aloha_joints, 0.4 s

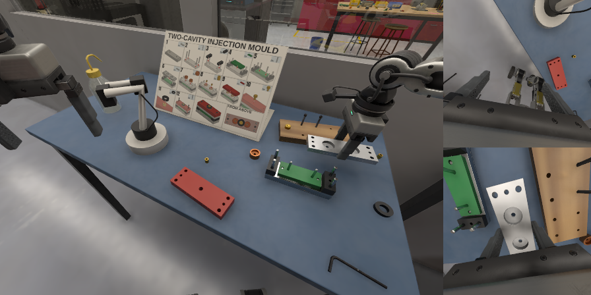R joints 107 66 -113 99 -85 81 -38, 438 -358 912, 0 0 -100, 93 -36 0, 58. L joints 120 62 -95 118 -67 103 -111, 349 250 1071, 0 0 -100, 20 -98 0, 110. Torso joints 379. Base. Camera 121 -6 1254, 70 -4 -71, -6 -100 0
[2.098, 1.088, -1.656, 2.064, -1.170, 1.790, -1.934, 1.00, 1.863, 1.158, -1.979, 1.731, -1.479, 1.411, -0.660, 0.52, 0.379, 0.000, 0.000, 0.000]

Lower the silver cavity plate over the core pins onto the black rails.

[2.099, 1.088, -1.655, 2.065, -1.168, 1.791, -1.934, 1.00, 1.930, 1.018, -1.913, 1.842, -1.395, 1.486, -0.330, 0.43, 0.379, 0.000, 0.000, 0.000]
